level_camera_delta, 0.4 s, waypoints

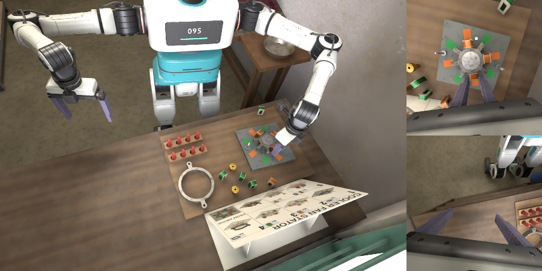R -340 706 488, 0 100 0, 100 0 -1, 128. L 364 838 453, 0 100 0, 77 0 63, 30. Base. Camera 900, 6 85 52, 100 -8 0

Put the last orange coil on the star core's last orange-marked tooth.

R500500500 L498464492500462500506 B500500500
